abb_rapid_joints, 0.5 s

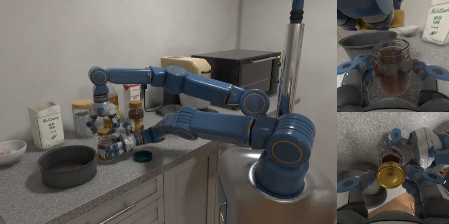R joints 15 68 61 45 -72 96 -158, 631 -180 140, -3 0 -100, -100 -1 3, 48, tips 0 -42 115, 16 28 117, -16 29 117. L joints -31 100 28 47 40 -87 30, 626 -192 52, 93 36 -11, 36 -93 -1, 60, tips 0 42 115, 15 -40 117, -15 -41 117. Torso joints 214. Camera 366 884 551, 0 -95 -31, -100 0 -1
T_ROB_R: MoveAbsJ [15.4,67.8,60.6,44.6,-71.7,96.5,-158.2], vmax, fine, tool0;
T_ROB_R: g_MoveTo 47.9;
T_ROB_R: Set_thumb [0.0,-41.8,115.3];
T_ROB_R: Set_index [15.9,28.1,117.1];
T_ROB_R: Set_middle [-15.9,29.4,117.3];
T_ROB_L: MoveAbsJ [-30.6,100.0,27.9,47.2,39.8,-87.1,30.2], vmax, fine, tool0;
T_ROB_L: g_MoveTo 60.2;
T_ROB_L: Set_thumb [0.0,42.1,115.3];
T_ROB_L: Set_index [15.5,-40.2,117.1];
T_ROB_L: Set_middle [-15.2,-41.2,117.1];
Set_torso [214.3];

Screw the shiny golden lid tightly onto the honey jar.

T_ROB_R: MoveAbsJ [18.0,68.8,59.7,47.4,-71.8,93.5,-158.0], vmax, fine, tool0;
T_ROB_R: g_MoveTo 32.9;
T_ROB_R: Set_thumb [0.0,-17.9,107.4];
T_ROB_R: Set_index [5.8,10.1,108.1];
T_ROB_R: Set_middle [-5.9,8.4,107.2];
T_ROB_L: MoveAbsJ [-30.7,100.0,27.9,47.1,39.8,-87.1,30.2], vmax, fine, tool0;
T_ROB_L: g_MoveTo 45.2;
T_ROB_L: Set_thumb [0.0,17.9,107.6];
T_ROB_L: Set_index [15.2,-19.6,111.3];
T_ROB_L: Set_middle [-15.1,-20.4,112.0];
